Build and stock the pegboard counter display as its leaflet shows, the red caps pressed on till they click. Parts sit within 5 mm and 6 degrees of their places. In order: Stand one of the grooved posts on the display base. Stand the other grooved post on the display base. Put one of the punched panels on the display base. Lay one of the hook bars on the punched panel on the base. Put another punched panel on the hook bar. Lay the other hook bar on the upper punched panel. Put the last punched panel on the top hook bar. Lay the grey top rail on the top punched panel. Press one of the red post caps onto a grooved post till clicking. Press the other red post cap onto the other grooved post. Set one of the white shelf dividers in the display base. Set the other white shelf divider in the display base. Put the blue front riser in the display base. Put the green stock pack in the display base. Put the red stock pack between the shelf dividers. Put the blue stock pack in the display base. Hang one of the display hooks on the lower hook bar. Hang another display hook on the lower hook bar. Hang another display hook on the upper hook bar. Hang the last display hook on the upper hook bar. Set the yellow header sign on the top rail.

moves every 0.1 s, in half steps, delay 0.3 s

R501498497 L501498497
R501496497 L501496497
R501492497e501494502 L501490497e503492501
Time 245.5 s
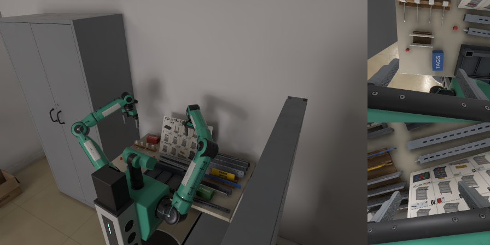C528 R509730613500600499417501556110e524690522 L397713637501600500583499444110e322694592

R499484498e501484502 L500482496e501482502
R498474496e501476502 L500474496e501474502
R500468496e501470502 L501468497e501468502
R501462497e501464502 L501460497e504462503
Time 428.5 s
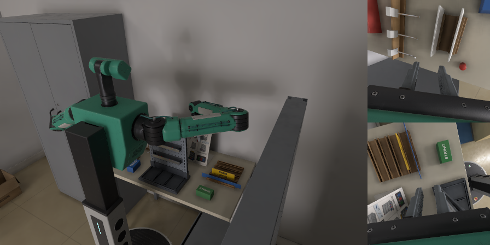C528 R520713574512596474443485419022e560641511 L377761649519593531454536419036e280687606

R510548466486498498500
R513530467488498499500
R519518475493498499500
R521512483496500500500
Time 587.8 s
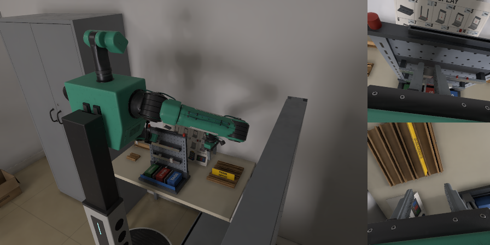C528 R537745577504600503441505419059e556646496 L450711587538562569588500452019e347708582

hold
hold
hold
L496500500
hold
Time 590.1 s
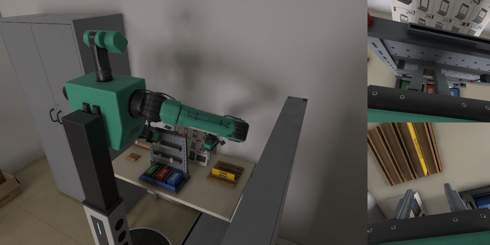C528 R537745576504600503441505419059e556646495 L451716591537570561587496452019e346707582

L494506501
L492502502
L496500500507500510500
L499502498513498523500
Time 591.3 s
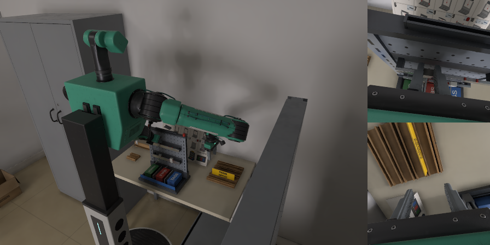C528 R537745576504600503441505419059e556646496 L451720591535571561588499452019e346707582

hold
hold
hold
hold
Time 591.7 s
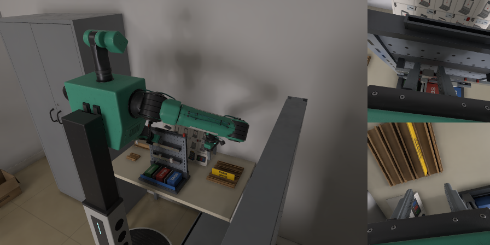C528 R537745576504600503441505419059e556646496 L451720591535571561588499452032e346707582

L496496497
L495486494e508500507
L492470488
L487450482
L485434478
L483418479497502499500
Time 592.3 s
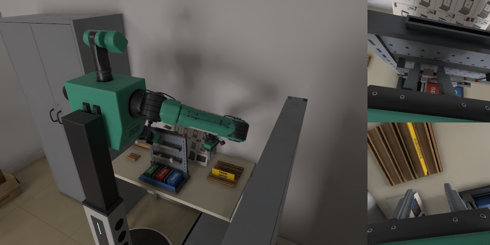C528 R537745576504600503441505419059e556646495 L450719591535571561588499452032e346707583

L484408485497504499500e531508472
L486418509496506500500e527512454
L489434532493506499504e519510457
L491450560492506497500e512500497
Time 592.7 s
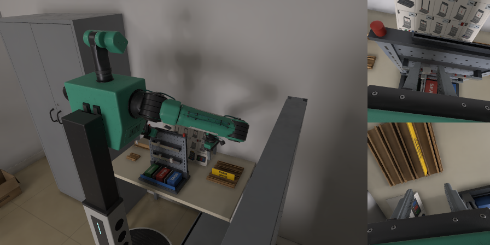C528 R537745576504600503441505419059e556646495 L448705587536571560587498451032e350708581

L491460582492508497500
L485464594493506499500
L478468597495504498500
L471472596
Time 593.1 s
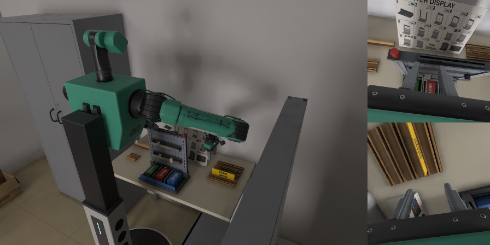C528 R537745576504600503441505419059e556646496 L446690593539574555585495447036e354709575

L465480592
L457496590
L452512590e433484532
L448530585
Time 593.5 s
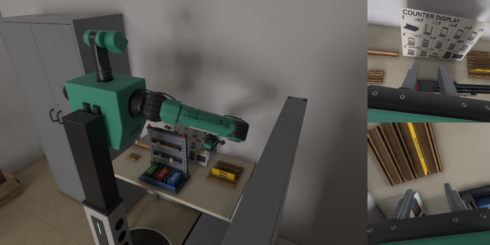C528 R537745577504600503441505419059e556646496 L443684612542576550582491444036e352706586

L444544578503498501500
L444554569504496500500
L445562562504496500500
L447568556504496500500
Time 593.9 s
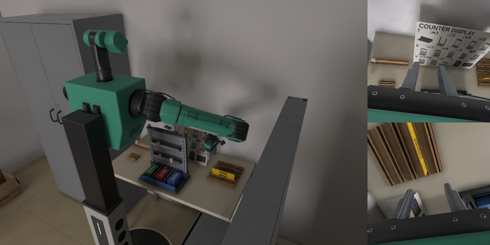C528 R537745576504600503441505419059e556646495 L434684632542576550582492444036e339703592

L449572551504496500500
L450576548504498500500
L449578547504498500500
L450580544503496501500
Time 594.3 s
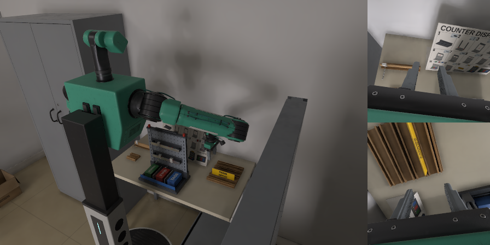C528 R537745576504600503441505419059e556646495 L421699649540574553584493446036e322700588

L451580541503496501500
L451580541504496500500
L452582539504496500500
L453582536504498500500
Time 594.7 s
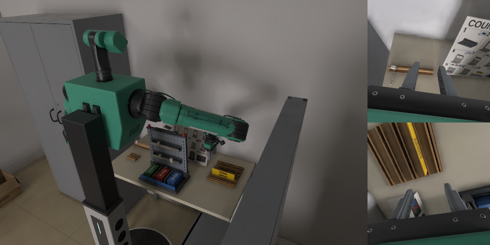C528 R537745577504600503441505419059e556646495 L410717659539573556585495448036e311698583

L453584536504498500500
L453584536503496501500
L455584535504496503500
L457578532e505502506
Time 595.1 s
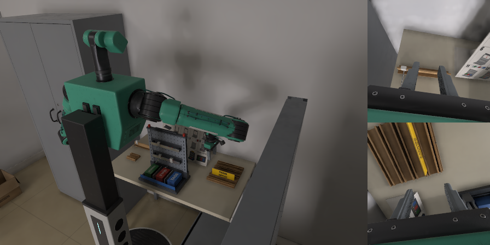C528 R537745577504600503441505419059e556646495 L400735668537572559586497450036e306696579

L464572526503498501500e506502508
L472554520
L484534512502498499500
L492514506
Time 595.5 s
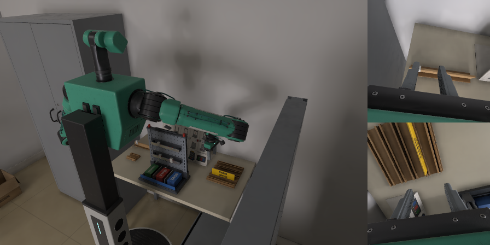C528 R537745577504600503441505419059e556646495 L391754676535571561587499451036e306696579

hold
L499498498
hold
hold
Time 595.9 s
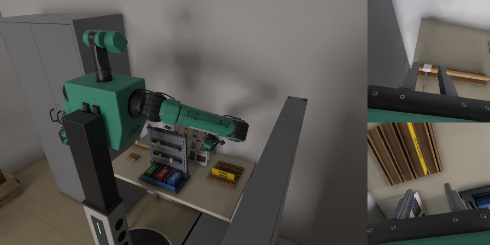C528 R537745577504600503441505419059e556646495 L387763680535570563588499452036e307697580

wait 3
L501498497
hold
hold
L497498499
L499504503
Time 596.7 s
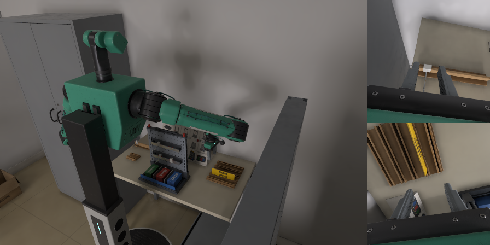C528 R537745577504600503441505419059e556646495 L387763680534570563588499452036e307697580

L503516507
L508526512500498500500
L509532514
L509532514
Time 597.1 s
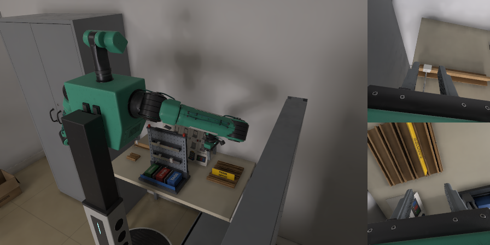C528 R537745577504600503441505419059e556646495 L387764680534570563588499453036e308697580

L505530511
L502524508500500500493
L503518505
L502512504
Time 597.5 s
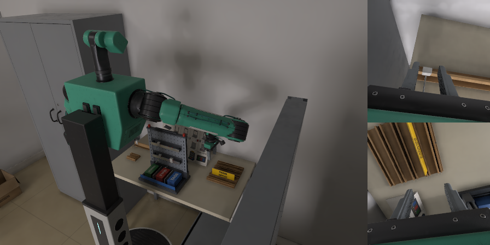C528 R537745577504600503441505419059e556646495 L389771683534570563588499453036e313700582

hold
hold
L499498498500500500471
hold
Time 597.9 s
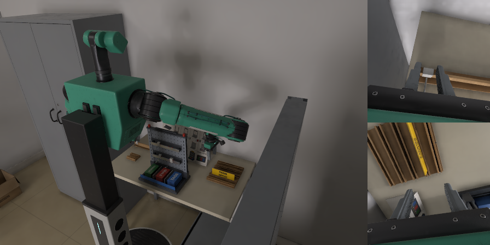C528 R537745577504600503441505419059e556646495 L390775685534570563588499453029e317700583

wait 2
L497496499
L497484499
L499472498
L499464498
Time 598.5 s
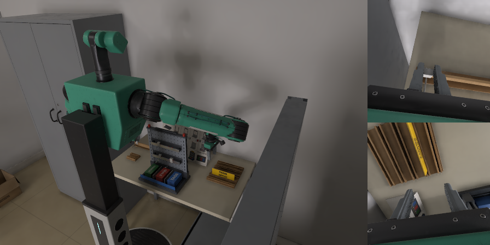C528 R537745577504600503441505419059e556646495 L390775685534570563588499453019e317700583

L499466498
L497480499
hold
hold
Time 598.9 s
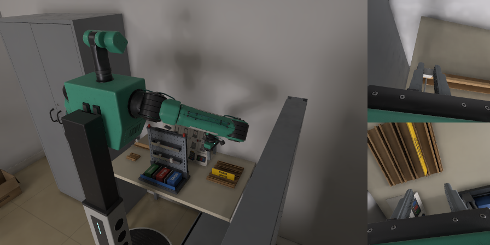C528 R537745577504600503441505419059e556646495 L390769685534570563588499453019e315699583

L499498498
L499494498
L499482498
L499464498
L503438496
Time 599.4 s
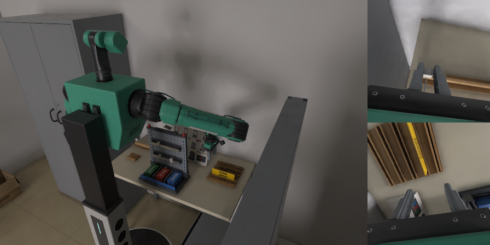C528 R537745577504600503441505419059e556646495 L390767685534570563588499453019e313699583

L507416497
L513404494502500499500
L520400490e483484515
L524398491502500499500
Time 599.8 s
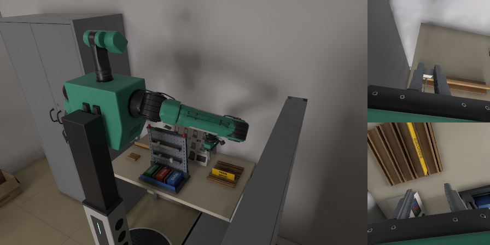C528 R537745577504600503441505419059e556646495 L390762685534570563588499453019e311698583

L530398488502502499500
L535400485504502498500
L541404483
L545406478502502499500
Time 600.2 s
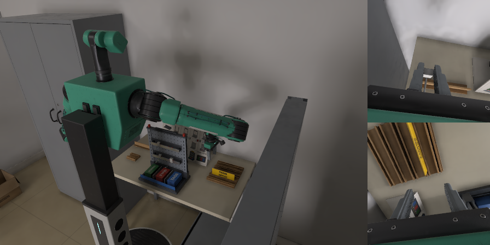C528 R537745577504600503441505419059e556646495 L394738683534569564588499453019e306694586

L548408475504502498500
L551412471503502496500
L554414470503502496500
L557416466504502498500
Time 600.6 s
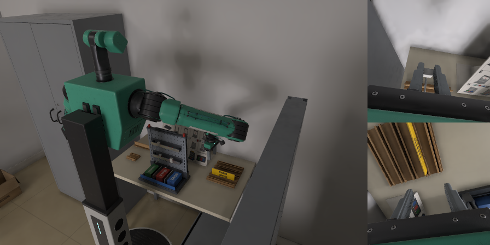C528 R537745577504600503441505419059e556646495 L403717680535568564588500452019e309694590

L560418462504502498500e556506533
L560422458504502498500
L560426454503502496500
L559430447503502496500
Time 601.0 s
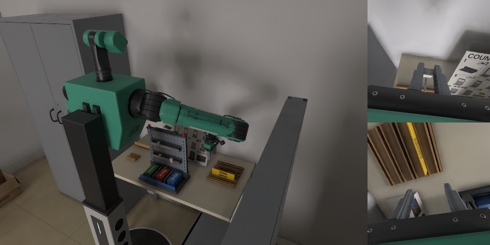C528 R537745577504600503441505419059e556646495 L415698673538566565587499451019e318696595

L558432441504502498500
L557438435504502498500
L555444429503502496500
L550452423
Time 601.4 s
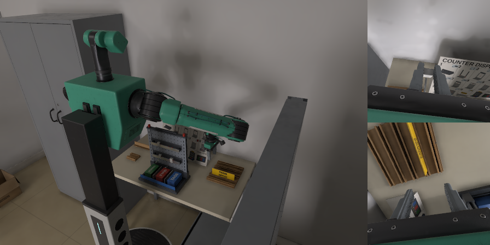C528 R537745577504600503441505419059e556646495 L429682663540563566586499450019e333697601

L547458418502502499500e576502501
L544466412504500498500e571502495
L540478408
L536490403
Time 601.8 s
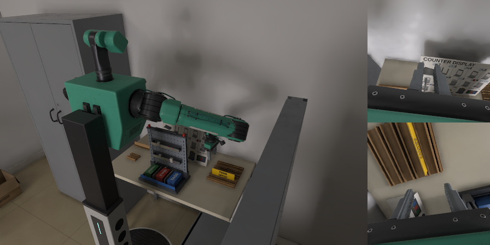C528 R537745577504600503441505419059e556646495 L440671650541562567586499449019e350699602

L533500402
L528512402502500499500
L527522403e532522438
L523536405e525534395
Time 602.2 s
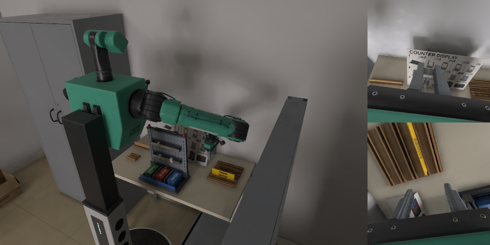C528 R537745576504600503441505419059e556646495 L450665630542560568586499449019e365700598

L522544407e512538359
L520554413498498501500e495532347
L518560418e482520369
L516568423500498500500
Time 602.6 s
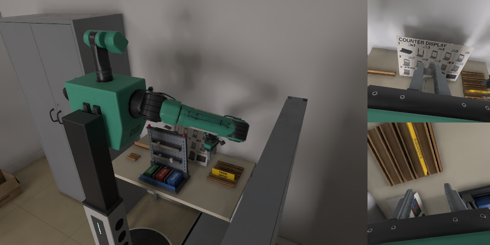C528 R537745577504600503441505419059e556646495 L458670607541560569586499449019e373705582

L515574430500498500500
L515582439498498501500
L517584447498498501500e478502473
L519584460e483502484
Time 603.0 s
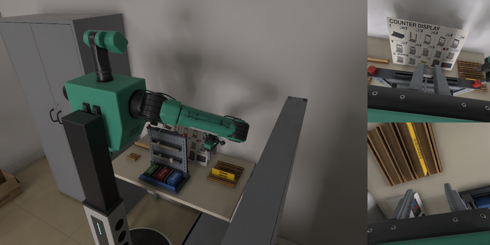C528 R537745576504600503441505419059e556646496 L462683588540560569587500450019e370710555

L518578473500498500500e489502492
L514560491
L512536506498500501500
L504516509
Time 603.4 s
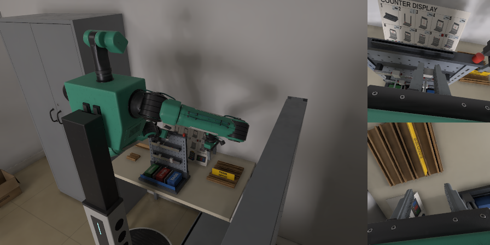C528 R537745577504600503441505419059e556646496 L467702577538561570588500452019e364711549

hold
L497498499
hold
hold
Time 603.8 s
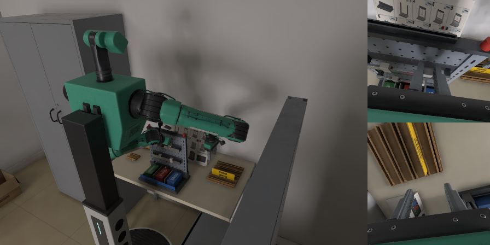C528 R537745576504600503441505419059e556646496 L470711577537562570588500453019e363711549

hold
L496498500
hold
L496498500
hold
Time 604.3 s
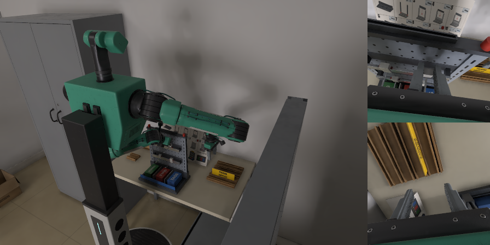C528 R537745576504600503441505419059e556646496 L470711577537562569588500453019e363711549

hold
L496502502501502497500
L496506506501504497500
L496510506499504498500
L496512502
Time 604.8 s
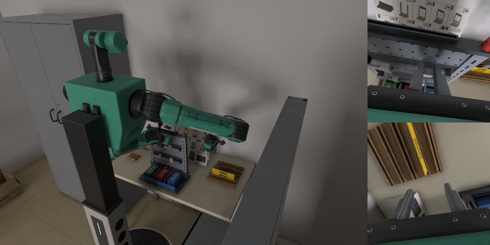C528 R537745576504600503441505419059e556646496 L470711577537562569588500453019e363711549

L496512500
L497510499
L499506503
L501502506
